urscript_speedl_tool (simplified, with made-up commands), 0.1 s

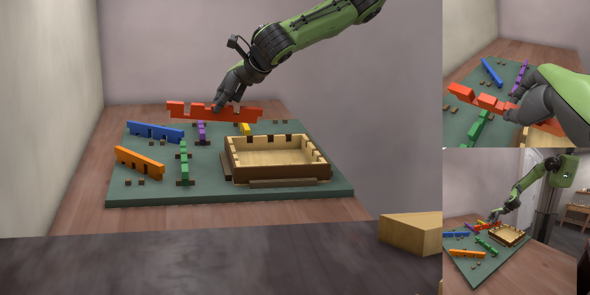R -8 332 1358, -48 88 -1, -9 -3 100, 0, tips 23 38 126, 23 62 124, 6 43 74, -10 41 66. Base. Camera 483, 0 30 95, 100 1 0

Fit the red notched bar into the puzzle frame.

speedl(in_tool([-0.053, -0.048, -0.011, 0.47, -0.01, -0.94]), a=5)
rq_move(255)
set_thumb([0.000, 0.000, 0.000])
set_index([0.000, 0.000, 0.000])
set_middle([0.000, 0.000, 0.000])
set_ring([0.000, 0.000, 0.000])
set_base([0.000, 0.000, 0.00])
